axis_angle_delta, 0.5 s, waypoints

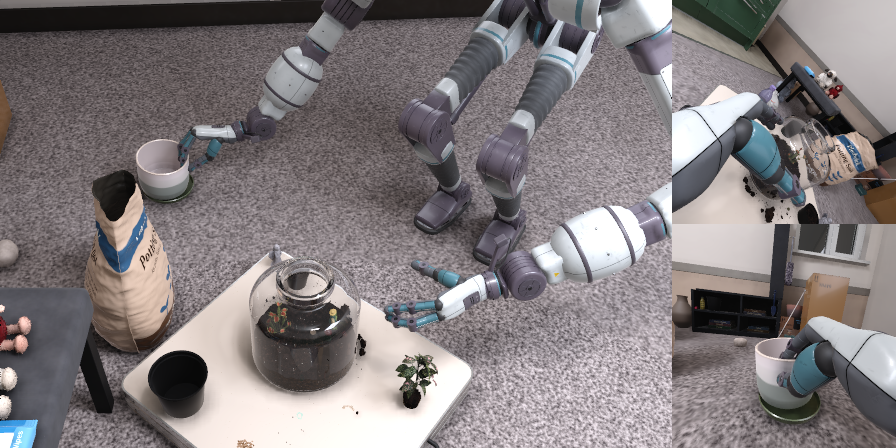R 424 -748 111, 69 -15 -71, 38 -75 54, 0, tips 20 48 151, 31 70 154, 7 67 153. L 582 108 321, 16 -95 -27, -98 -19 8, 119, tips 21 13 152, 30 -130 154, 6 -130 154. Camera 1518 577 1526, -58 -41 -70, -61 79 4

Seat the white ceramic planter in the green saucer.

right position: 0.0 0.0 -1.6; rotation: 0.42 0.91 0.03 0.1; thumb: 0.0 -0.1 0.0; index: 0.0 0.1 0.0; middle: 0.0 0.0 0.0
left position: 0.0 0.0 0.0; rotation: -0.91 -0.33 -0.27 0.1
